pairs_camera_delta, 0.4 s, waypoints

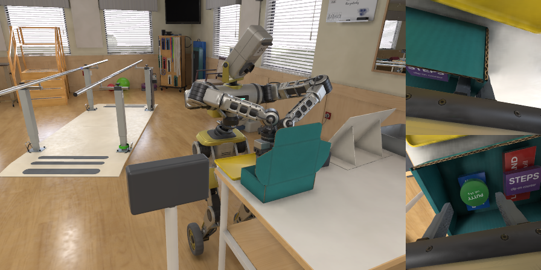R 259 132 1097, 1 96 29, 91 -13 40, 74. L 406 159 1196, 18 98 -9, 91 -14 39, 9. Base. Camera 1399, 1 -94 -35

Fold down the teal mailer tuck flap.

R: position x=-2 y=-95 z=-16 rotation rx=-19.0 ry=-17.8 rz=+2.0 | L: position x=+0 y=+0 z=+0 rotation rx=+0.0 ry=+0.1 rz=+0.0 grip=-9 | base forward=+0 left=+0 turn_left=+0.0
